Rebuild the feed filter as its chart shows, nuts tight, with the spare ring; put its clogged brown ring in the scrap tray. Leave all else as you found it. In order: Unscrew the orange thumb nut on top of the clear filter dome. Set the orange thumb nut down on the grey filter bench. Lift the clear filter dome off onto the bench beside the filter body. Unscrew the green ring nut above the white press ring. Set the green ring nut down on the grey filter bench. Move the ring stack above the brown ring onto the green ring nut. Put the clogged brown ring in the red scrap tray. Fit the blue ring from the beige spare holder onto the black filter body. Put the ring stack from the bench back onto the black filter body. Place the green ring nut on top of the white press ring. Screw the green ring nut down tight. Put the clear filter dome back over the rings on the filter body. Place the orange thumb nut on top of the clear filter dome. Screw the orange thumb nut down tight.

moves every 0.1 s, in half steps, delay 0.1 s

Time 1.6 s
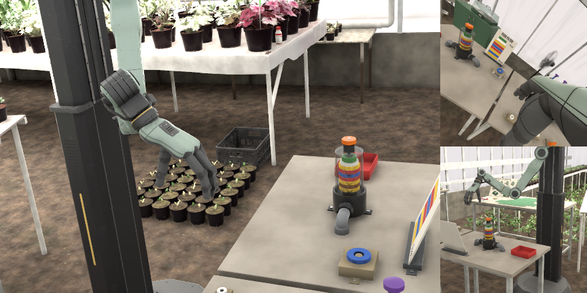C521 R467637554500600500591500459115t519487648i527625649m505626650r484626645e430621637

hold
R500494500
R500480500e500482500
R500466500e500464500
R500460500e499458502
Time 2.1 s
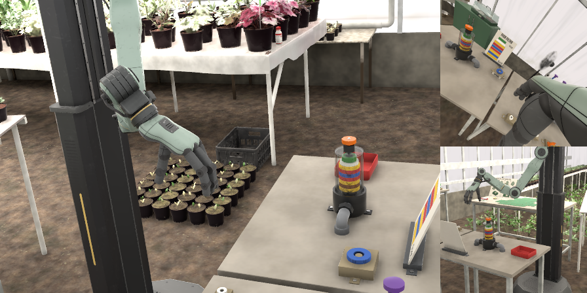C521 R467634554500600500591500459115t519487648i527625649m505626650r484626645e430619636

R499468502e499464502
R500480500e499478502
R500494500
hold
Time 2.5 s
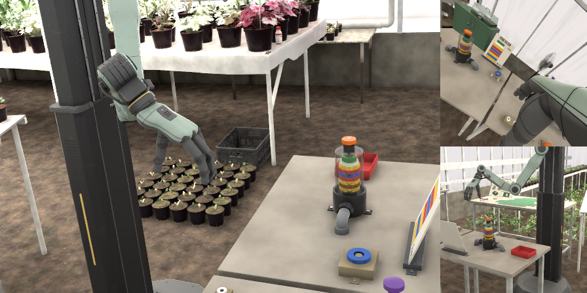C521 R467628554500600500591500459115t519487648i527625649m505626650r484626645e430612637

hold
hold
B501500500
B510500500
B523500500
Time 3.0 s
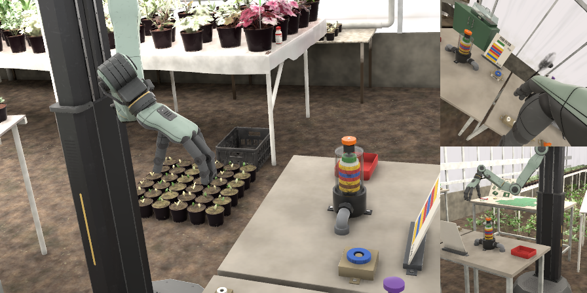C521 R467628554500600500591500459115t519487648i527625649m505626650r484626645e430612637

B536500500
R512506495 B542500500
B541500501
B532500501
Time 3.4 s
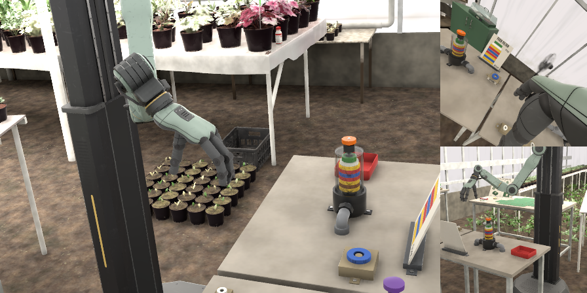C521 R480628548500600500591500459115t519487648i527625649m505626650r484626645e443612631

B518500500
hold
hold
hold
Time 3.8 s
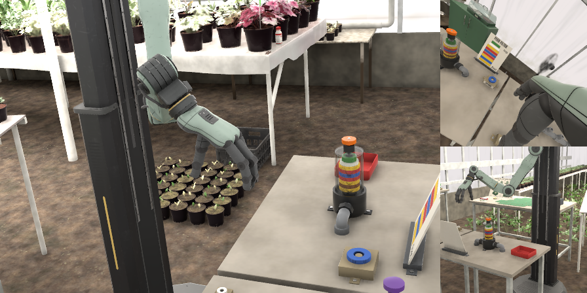C521 R489628544499600500591501459115t519487648i527625649m505626650r484626645e451612627

hold
hold
hold
hold
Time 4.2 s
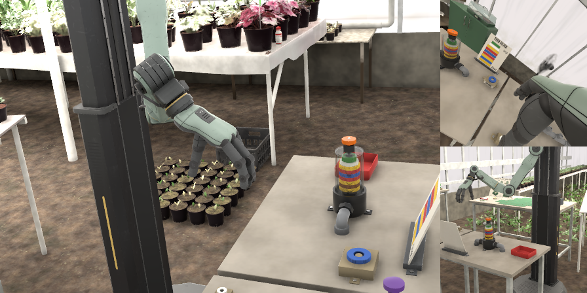C521 R488628544500600500591500459115t519487648i527625649m505626650r484626645e451612627

hold
hold
Ri501500500r500490501
Ri502500500m502500500r500456495
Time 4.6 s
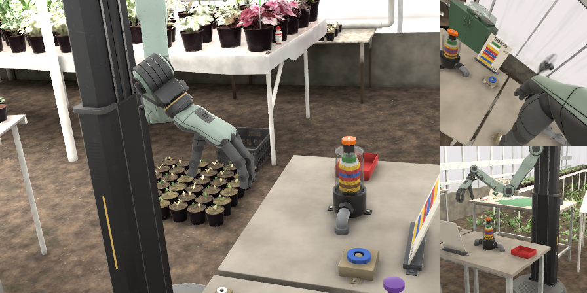C521 R488628545500600500591500459115t519487648i527625649m505626650r484626645e451612627

Ri503500500r502427464
Rm502500500r503440441
Rr503472448
Rm501500500r501496472
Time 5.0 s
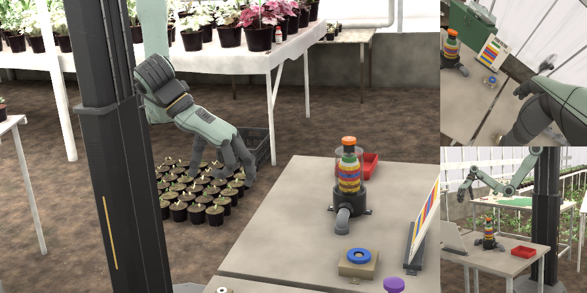C521 R488628544500600500591500459115t519487647i530625649m507626650r485552610e451612627

Rr500500490
Rr500500495
R506500506500502500500t500503501i500494501m500497500
R516500516500506500500t500507501i500491501m500493500
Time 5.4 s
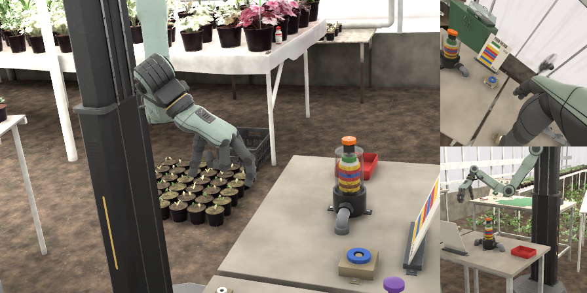C521 R488628544500600500591500459115t519487647i530625649m508626650r486548581e451612627

R534500533500510500500t500510501i500489500m500490500
R554500551500516500500t500510500i500496500m500489500
R567502565500520500500t500504500i500496500m500495500
R573502571500522500500t500504500m500496500
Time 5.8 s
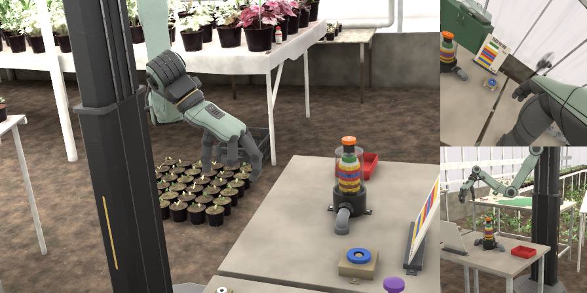C521 R495628551500600500588500452098t520498649i530613650m508615650r487548580e454615634

R574502572500522500500t500507501i500496500m500497500r500500499
R574502572500522500500t500501500i501500500m500499500r500500499
R574502572500524500500t500504500i500498500m500498500
R576502573501524498500t500498500i500500499m501500500r500500501
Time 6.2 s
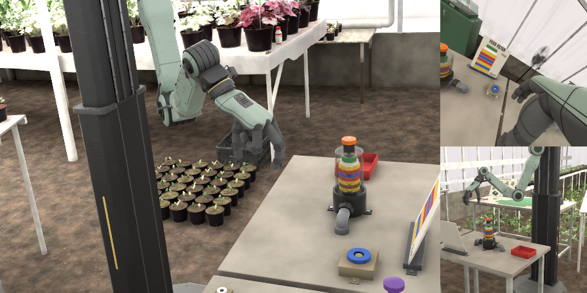C521 R511629567500600500578500437089t520503649i531610650m508611650r487548579e460621647

R576502573501522498500t500499500i500500499
R577502571500522500500i500501500
R576502573500522500500
R574502572501522498500m499500500
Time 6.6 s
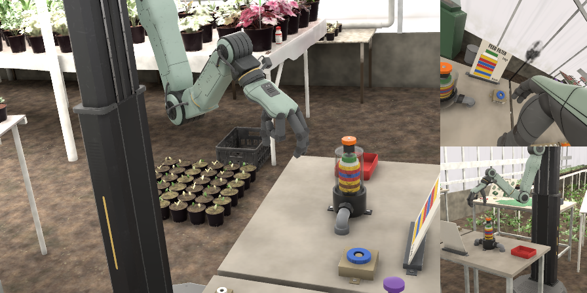C521 R528629583500600500565500424090t520502649i531611649m509611650r487548580e464623658

R575502570501522498500
R574502572500522500500
R576502573500524500500
R577502571501524498500
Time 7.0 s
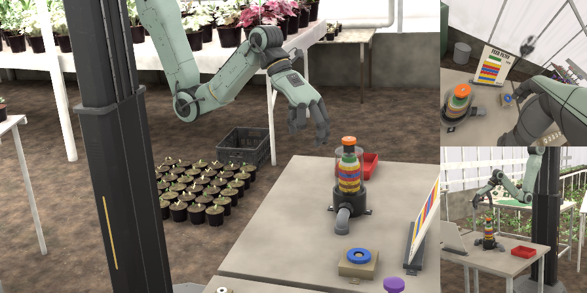C521 R545629599500600500551500414090t520502649i531611650m508611650r487548580e470623664

R574502569501522498500
R568500566500520500500
R556500555502516501500
R540500539502512501500
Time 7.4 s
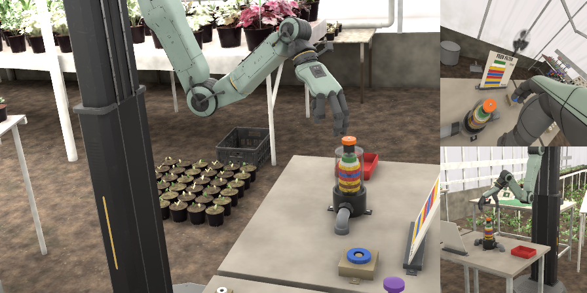C521 R561630614500600499534499406090t520502649i531611650m508611650r487548580e480621668

R522500522501506498500
R509500508501502498500
R500500500
hold
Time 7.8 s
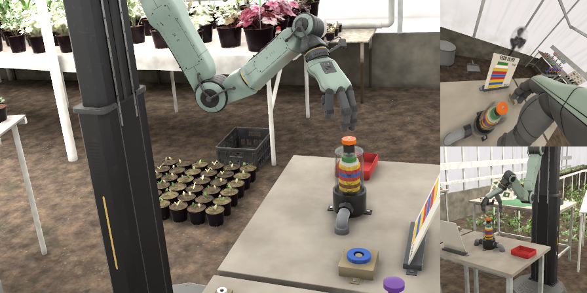C521 R567630620500600500529500404090t520502649i531611650m508611650r487548580e485619670

hold
R509510491t500502500i500496500m500497500
R517522482t500505500i500493500m500493500
R525538473t500508500i500490500m500490500
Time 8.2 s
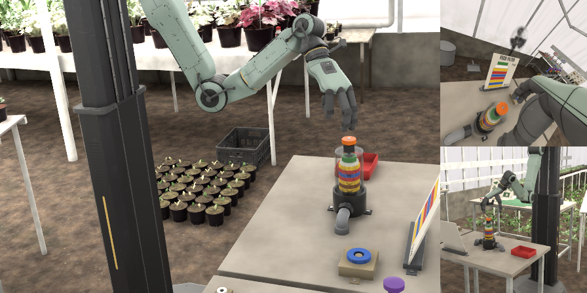C521 R568631619500600500529500404089t520502649i531610650m508610650r487548580e485619670

R529548468t500510500i500490500m500489500
R520546477500500500500t500510500i500490500m500489500
R508536491t500509500i500489500m500489500
R501520498t500509500i500489500m500489500
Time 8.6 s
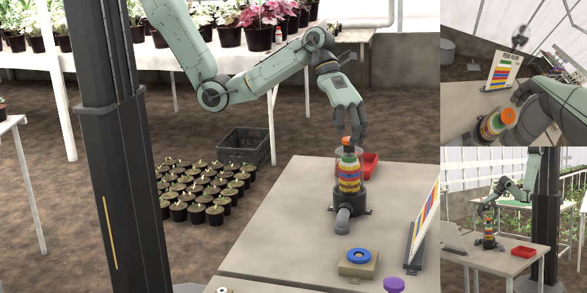C521 R573640614500600500529501404065t520513649i531597650m508597650r487548580e487618668

Rt500509500i500489500m500490500
Rt500510500i500489500m500490500
Rt500510500i500493500
Rt500511500i500495500m500495500
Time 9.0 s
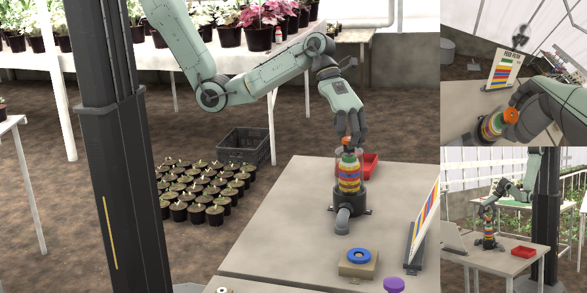C521 R573643614500600500529500404040t520524649i531583650m508583650r487548580e486619668

Rt500504498m500498499r500500499
Rt501515496i499493498m500494498r500500497
R501500498500494500500t502525492i498487496m500489495r500500496
R501500498500468500500t503529491i498485495m500488495r500500496
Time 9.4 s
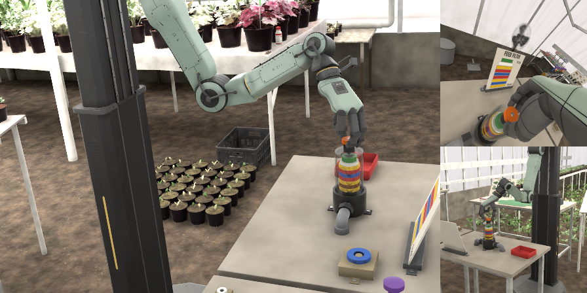C521 R573643614500600500529500404031t520529649i531579650m508578649r487548579e486619668

R501498498500440500500t503530491i498484495m500487495r500500496
R498498499500426500500r500500497
R499498497501426498500r500500497
R500498500501428498500r500501497
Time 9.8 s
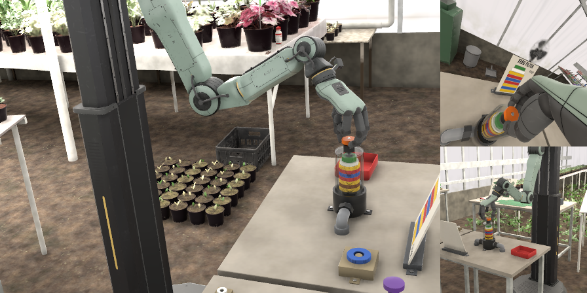C521 R573643614499600500562501422028t521530648i531578650m508577649r487548574e480621667

R500498500501428498500
R498498499501426498500i498484495r500501497
R498498499501426498500
R498498499500438500500t501529491r500501498
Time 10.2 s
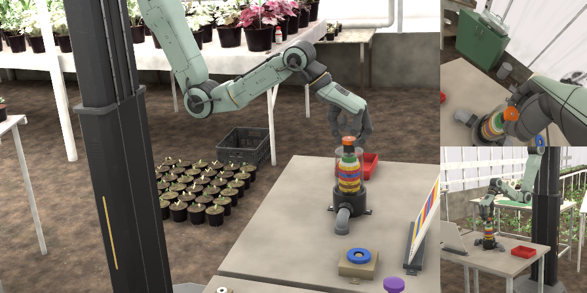C521 R573643614500600500594500466028t521530649i531578650m508576649r487549570e478621662

R498498499500466500500
Rr500502499
hold
hold
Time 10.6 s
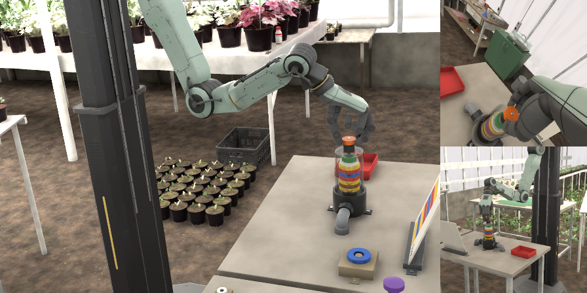C521 R574643614500600500600500494028t521530648i531578650m508577649r487551568e479619657

R498498499500498500500t500518495i498490497m499493497
Rt500503500i500498500m500499500r500499500
Rt500499500i500501500m500501500
hold
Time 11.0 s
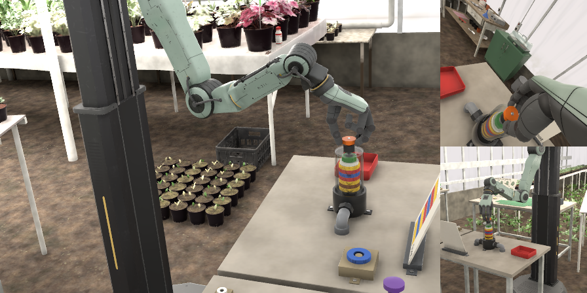C521 R574642613500600500600500495030t521529649i532580650m508578649r487551568e479619657

R498500499500502500500t500499500i500500499m500500499
Ri500500499m500501500
R499502502t500496500i500503500m500504500
R501506498t499494500i499508500m500510500r500499505
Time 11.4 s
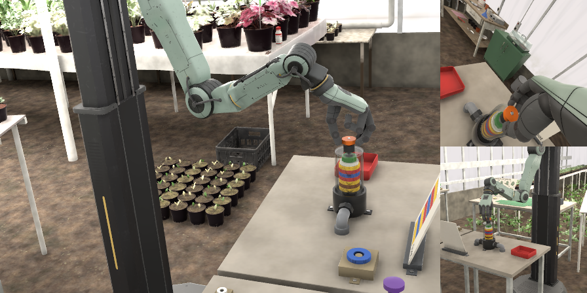C521 R573643613500600500600500494034t521528649i532582650m508580649r487551568e479619657

R507504483t499491500i499512500m500512500r500499506
R515500469t499490500i499511500m500512500r500499507
R529500468t499490500i500510500m500511501r500499506
R541502475t499490499i500509500m500511500r500499505
